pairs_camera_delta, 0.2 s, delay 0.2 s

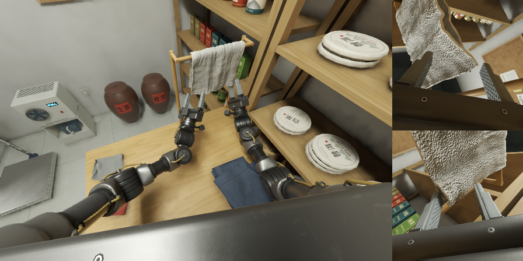R 184 -231 711, -25 -96 -10, 31 2 -95, 51. L -3 -163 676, 24 -96 15, -78 -9 62, 76. Base. Head -9 54. Camera 1523, 0 -58 -81

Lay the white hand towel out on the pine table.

R: position x=+0 y=-2 z=-4 rotation rx=+0.0 ry=+0.4 rz=-0.3 | L: position x=-3 y=-1 z=+1 rotation rx=+0.5 ry=+0.0 rz=+0.0 grip=+1 | base forward=+0 left=+0 turn_left=+0.0 | head pan=-0.1 tilt=+0.0
